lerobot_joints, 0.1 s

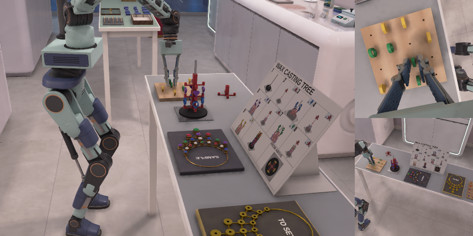R joints 56 55 66 120 -81 66 134, 459 -109 46, 6 -27 -96, -98 -20 0, 20. Torso joints 387. Base. Camera 516 -1766 658, -1 90 -43, 100 3 3
{"j1.pos": 55.8, "j2.pos": 55.5, "j3.pos": 65.9, "j4.pos": 119.9, "j5.pos": -80.7, "j6.pos": 65.5, "j7.pos": 134.2, "grip.pos": 14, "t1.pos": 387.4, "forward.pos": 0.0, "left.pos": 0.0, "turn_left.pos": 0.0}

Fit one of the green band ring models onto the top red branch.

{"j1.pos": 55.8, "j2.pos": 55.5, "j3.pos": 65.9, "j4.pos": 119.9, "j5.pos": -80.7, "j6.pos": 65.5, "j7.pos": 134.2, "grip.pos": 6, "t1.pos": 387.4, "forward.pos": 0.0, "left.pos": 0.1, "turn_left.pos": 0.0}
